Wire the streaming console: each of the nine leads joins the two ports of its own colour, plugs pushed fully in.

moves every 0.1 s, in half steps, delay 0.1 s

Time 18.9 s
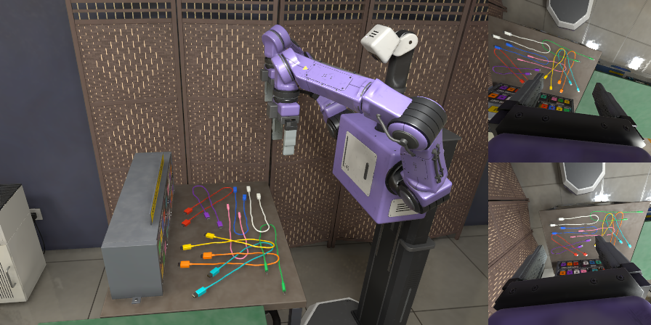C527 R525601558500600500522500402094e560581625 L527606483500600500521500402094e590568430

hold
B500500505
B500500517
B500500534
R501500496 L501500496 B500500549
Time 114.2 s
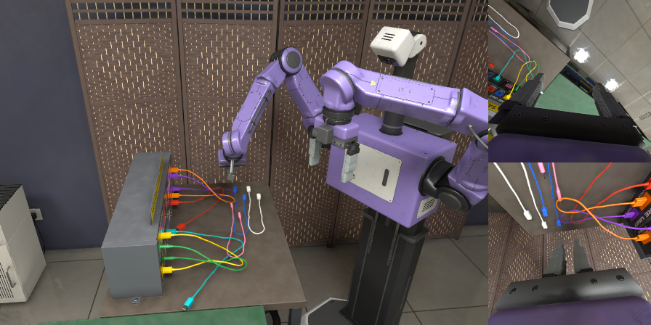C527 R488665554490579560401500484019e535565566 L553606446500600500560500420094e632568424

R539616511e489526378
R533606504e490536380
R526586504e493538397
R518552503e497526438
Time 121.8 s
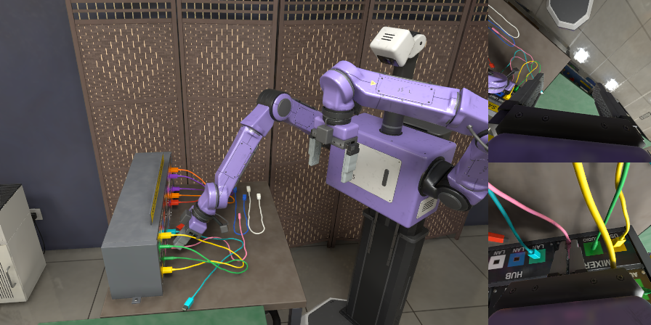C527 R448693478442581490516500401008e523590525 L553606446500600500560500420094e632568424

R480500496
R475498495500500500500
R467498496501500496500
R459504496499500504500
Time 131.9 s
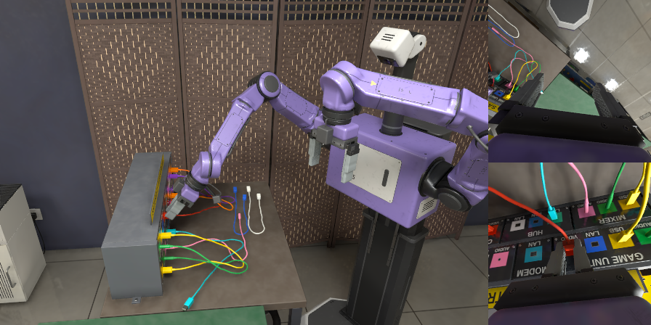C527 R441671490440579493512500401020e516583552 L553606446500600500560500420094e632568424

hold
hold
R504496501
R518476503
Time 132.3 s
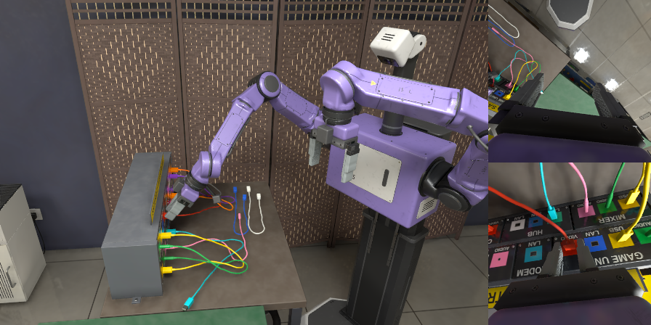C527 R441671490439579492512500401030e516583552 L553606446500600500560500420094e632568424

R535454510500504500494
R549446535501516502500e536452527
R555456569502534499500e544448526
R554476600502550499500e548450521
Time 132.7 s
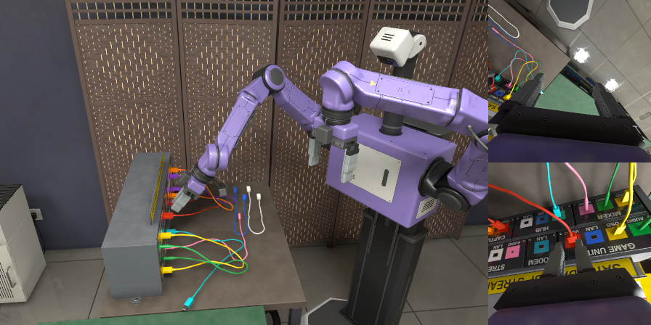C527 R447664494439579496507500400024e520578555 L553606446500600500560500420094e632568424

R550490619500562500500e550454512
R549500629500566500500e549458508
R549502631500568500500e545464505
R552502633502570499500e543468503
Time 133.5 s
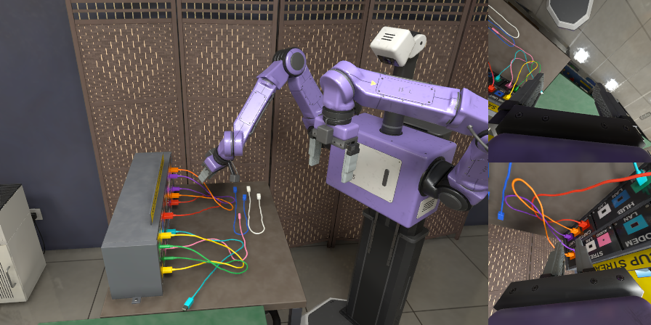C527 R466662537454579540434499424024e537564560 L553606446500600500560500420094e632568424

R557500629502570499500e529486506
R556500627502570499500e533484485
R558502624502570499500e537484459
R560510618502568499500e530492436
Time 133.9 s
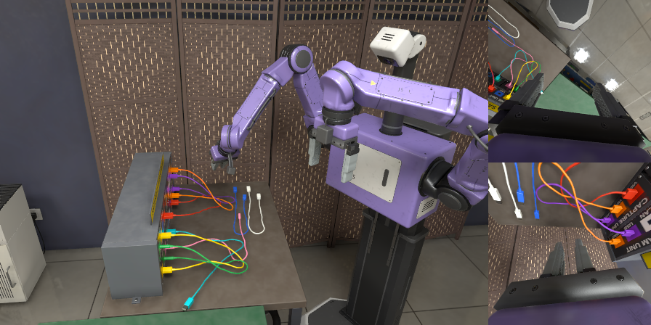C527 R476662560474579556409500458024e543561561 L553606446500600500560500420094e632568424

R558522605500564500500e517504426
R553554576500544500500e495518416
R546586546e471532421
R539612524e448546433
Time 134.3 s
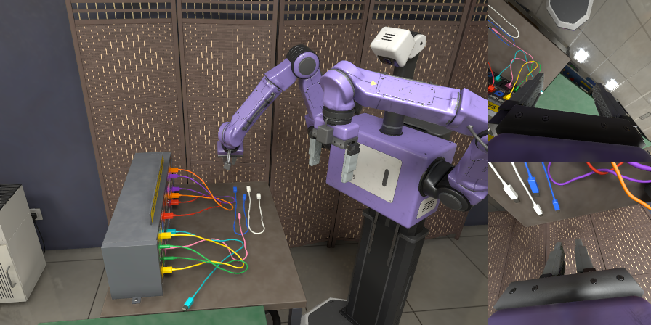C527 R487668577494579561400500491024e546561549 L553606446500600500560500420094e632568424

R530618516500502500500
R517606514
R507586515
R501552510
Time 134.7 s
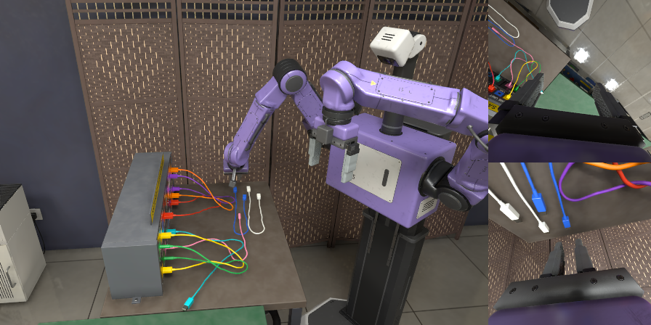C527 R491688580495579561400500493024e535570537 L553606446500600500560500420094e632568424

R501524504
hold
hold
hold
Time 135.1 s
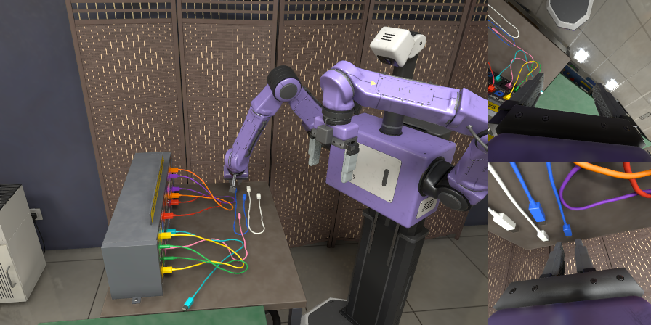C527 R491693581495579561400500493024e531575534 L553606446500600500560500420094e632568424

R501522504500498500500
R501542510e471532488
R502552512501498497500
R499546511499498498500
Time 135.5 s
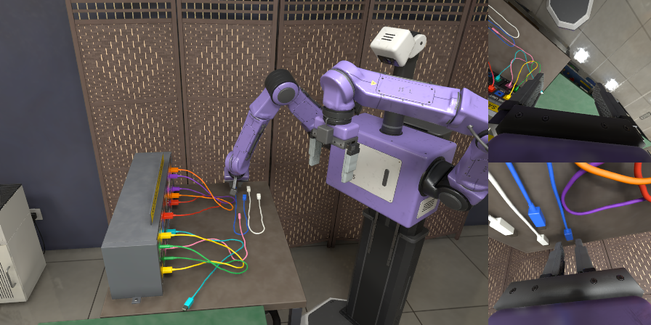C527 R492697582495579561400500492024e529578533 L553606446500600500560500420094e632568424

R500532506 L500500500
R501518504500500500476
R500506500
hold
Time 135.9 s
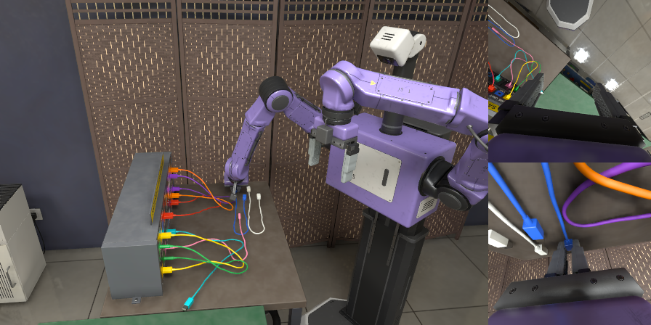C527 R492703583495579561400501491014e525583531 L553606446500600500560500420094e632567424

hold
R502498499
R508472493498498501500
R518442484498494501500
R530410470500490500500e580420515
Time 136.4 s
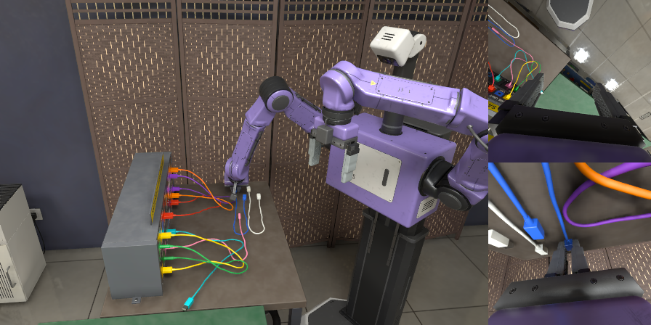C527 R492702583495579561400501491014e526582531 L553606446500600500560500420094e632567424

R536398455500482500500e603414520
R522398437502466499500e614420523
R500406420500450500500e615432525
R479414406502440499500e602446531
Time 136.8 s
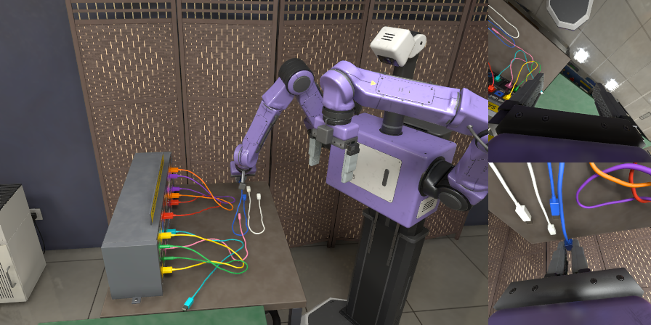C527 R497685575488579560402500480014e543567534 L553606446500600500560500420094e632568424

R466422399500434500500
R452442400500432500500
R438462402500430500500e522486524
R427484406500430500500e492498513
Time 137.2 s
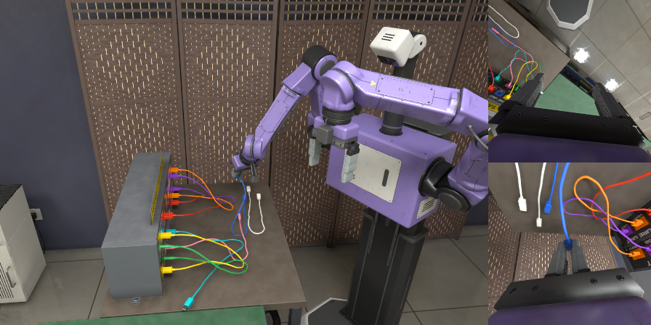C527 R492671558466579551417500444014e559559539 L553606446500600500560500420094e632568424

R418496404500430500500e473504508
R414502405498430501500
R414502405498430501500
R414504405498432501500e449514505
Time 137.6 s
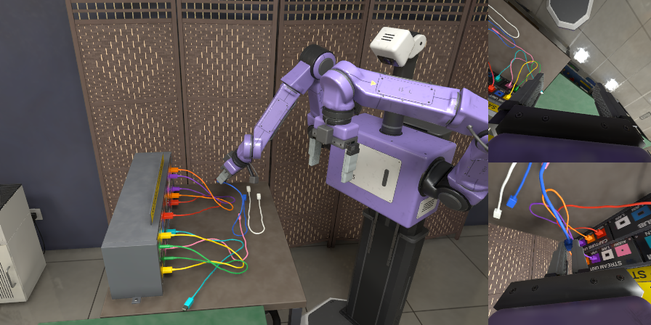C527 R478669541448579532448501414014e555560541 L553606446500600500560500420094e632568424

R410506407498436501500e435518512
R404508406498438501500e422526520
R403514411498442501500e416534520
R420540418498452501500e425546488
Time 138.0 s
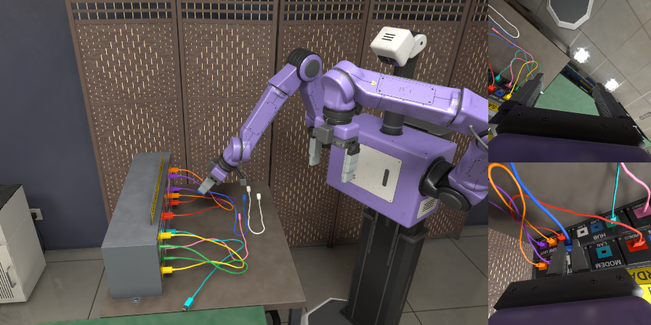C527 R462670525440579509486500401014e544563543 L553606446500600500560500420094e632568424

R441568431498464501500e436558451
R467596454500478500500e434566458
R480604475e424568490
R478588490e430562509
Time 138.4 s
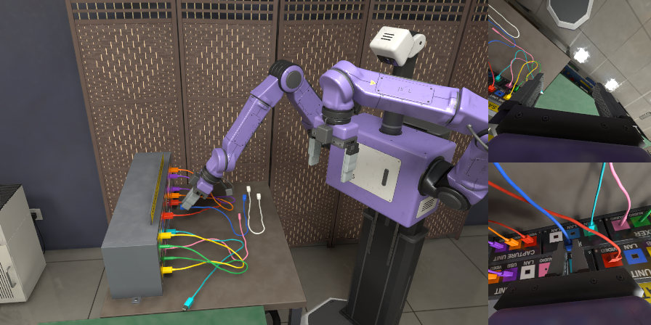C527 R450680512440579493511500401014e532572539 L553606446500600500560500420094e632567424

R470560497e449550505
R475532500e474530498
Re489514499
hold
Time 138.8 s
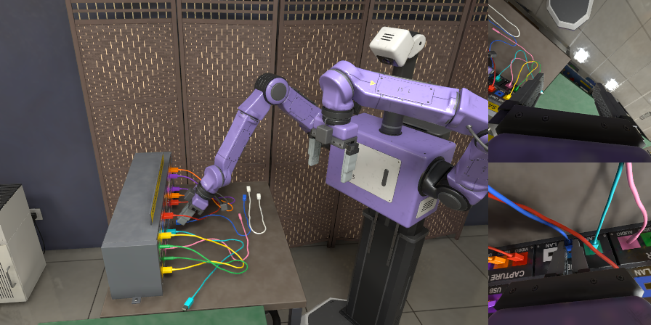C527 R445693511440579492512500401014e522581540 L552606447500600500560500420094e632568424

hold
hold
R495500504
R490498503
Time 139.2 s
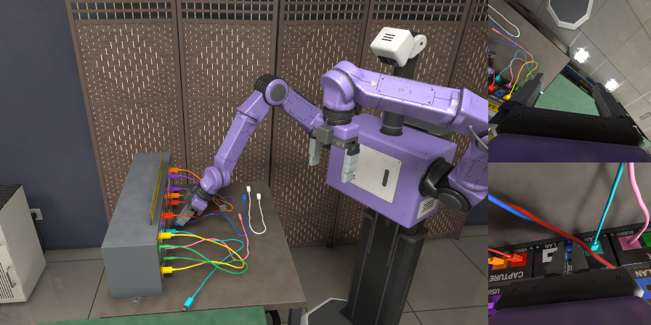C527 R445693510440579493512500401014e521582540 L553606446500600500560500420094e632568424

R485498500
R485498498
R482500497499500503500
R481502500
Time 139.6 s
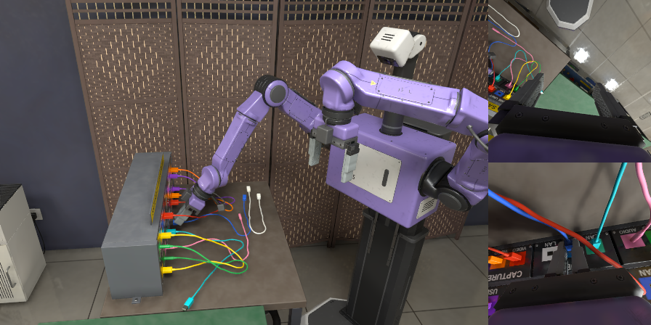C527 R443693511440579493512500401014e521583539 L553606446500600500560500420094e632568424

R480504502501502497500e496510489
R478506503502502493500e508514460
R476512503502502499500e544532386
R478512503500502506500e573556343
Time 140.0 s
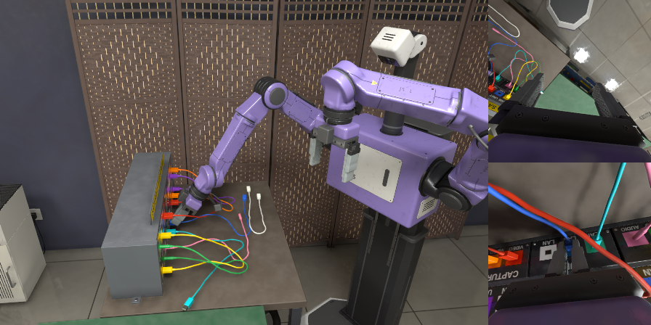C527 R440693510441580493512500401014e521584537 L553606446500600500560500420094e632568424

R477512501500502513500e574568353
R477514501501502504500e517532453
R473514500501500497500e450486568
R470510499501500491500e405468653
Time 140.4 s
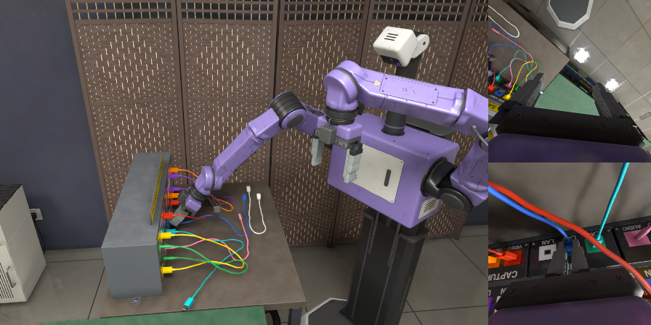C527 R439693510438578493512500401014e531591516 L554606446499600500560501420094e632568424

R470508499500500492500e420482640
R472506498
hold
hold
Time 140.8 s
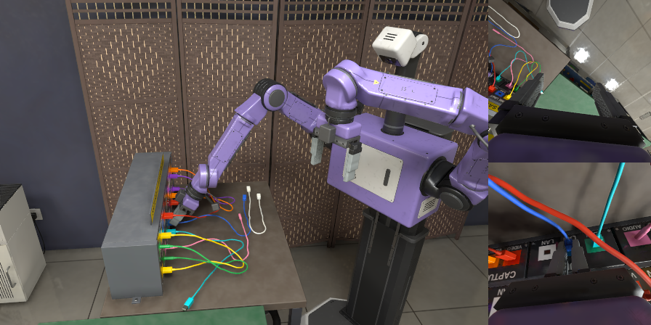C527 R439693510443582493512500401014e519586539 L554606447499600500560500420094e632568424

hold
R485504500500500506500
R494502502499500511500
R499498503
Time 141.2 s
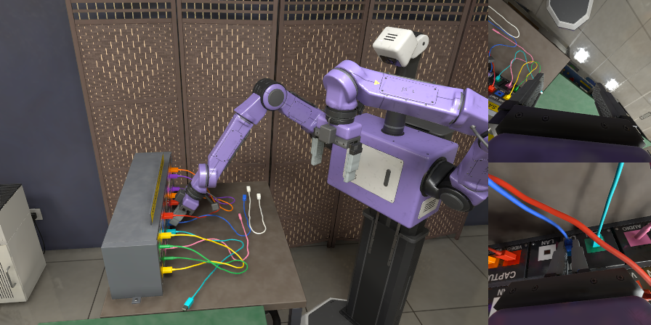C527 R439693510443582493512500401014e519586538 L554605446499600500560501420094e632568424

R501496502502500506510
hold
hold
hold
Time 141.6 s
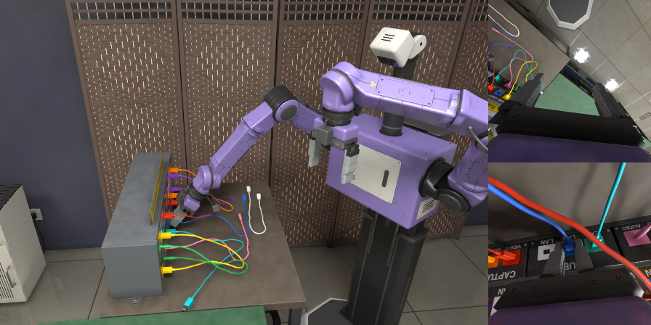C527 R439693510440579492512500401024e529587521 L552606445500600500560500420094e632568424

R502496499
R523480499
R547458504
R558426511
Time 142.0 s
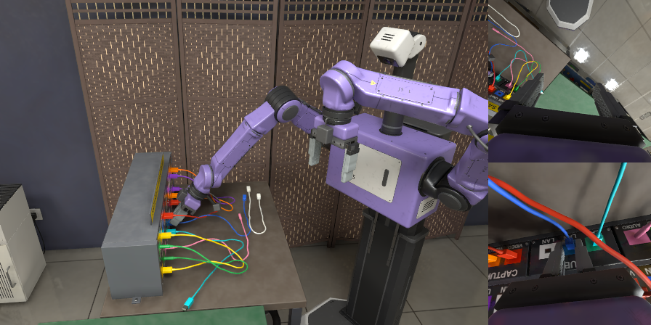C527 R440692510439579492512500401024e531587520 L553606446500600500560500420094e632568424

R554402511e519394615
R537382511e497390677
R528380516499504498500e498414681
R526408542499524498500e522442617
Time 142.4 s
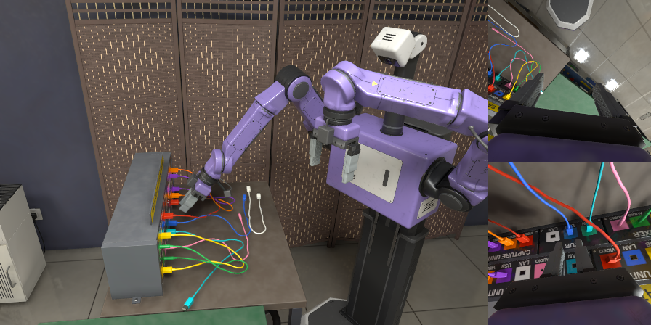C527 R449676512439579493512500401024e537571533 L553606446500600500560501420094e632568424

R534446569499548498500e544464539
R544480593500566500500e552478486
R549492604500572500500e550484472
R550498614500574500500e542490472
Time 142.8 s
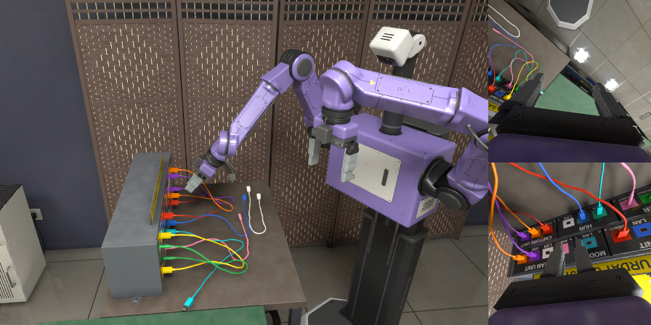C527 R455664523439579506489499401024e543563546 L553606446500600500560500420094e632568424

R550500619500576500500e533492477
R552502618502576499500e522496485
R555502615502576499500
R558500612501576497500
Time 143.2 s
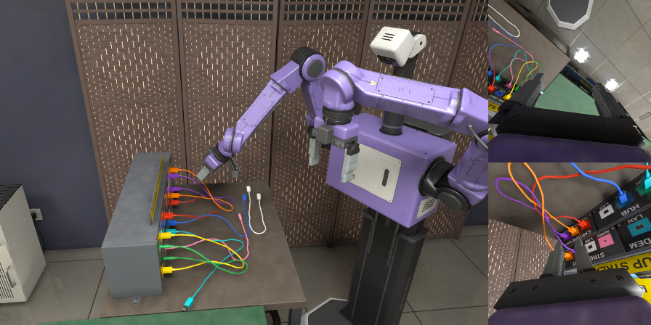C527 R464664543448579533446499416024e550561542 L553606446500600500560500420094e632568424

R558500612500576500500
R558500612500574500500e494500502
R558502612500574500500e487502506
R560504605499576498500e480504508
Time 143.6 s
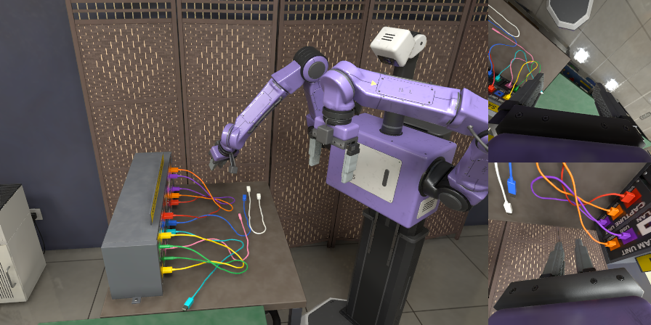C527 R474664563468579552414499448024e551561541 L553606446500600500560500420094e632568424

R563512595501574497500e476510505
R571538574502554499500e477512495
R581566552502530499500
R587588531
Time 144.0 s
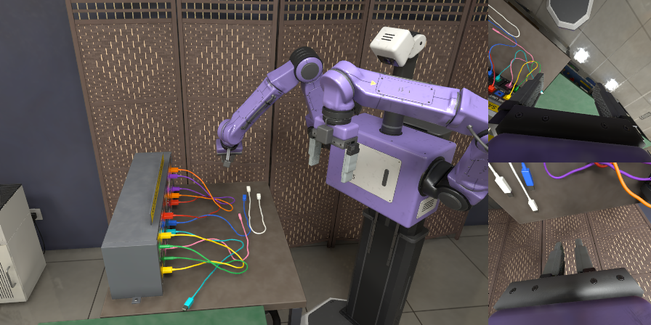C527 R485666580493579561401499489024e547562542 L553606446500600500560500420094e632568424

R589596518
R581588510
R565574507
R541548504
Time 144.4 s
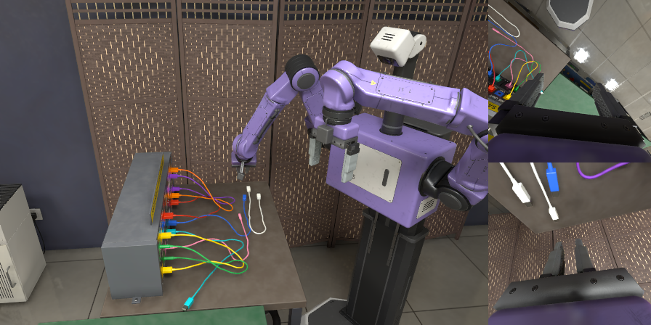C527 R501682584496579561400499493024e544568533 L553606446500600500560500420094e632568424

hold
hold
hold
hold
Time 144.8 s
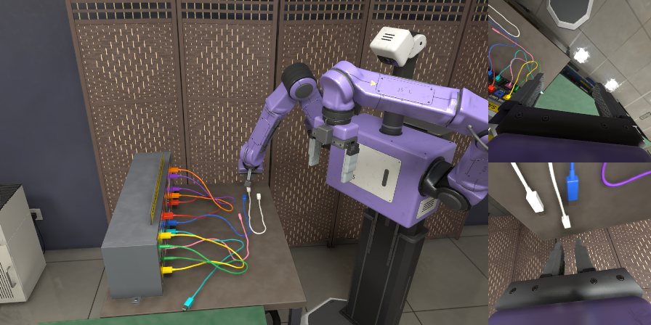C527 R506688585495579561400499493024e542571528 L553606446500600500560500420094e632568424

R500532500e474524489
R499562498499498498500
R501578502
R499570503
